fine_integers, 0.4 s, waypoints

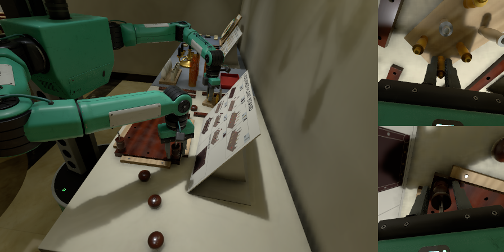R 639 -161 40, 0 0 -100, -74 -67 0, 43. L 623 300 44, 0 0 -100, 62 -79 0, 14. Base. Camera 844 -610 514, -28 76 -58, 93 37 5
63898,-16094,4000,28685,-12740,37,4288,62280,30024,4397,29656,10258,2,1387,0,0,0

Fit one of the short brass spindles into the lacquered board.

63906,-16203,6820,28699,-12742,48,4288,59340,26245,7509,29643,10260,7,0,-4,7,2
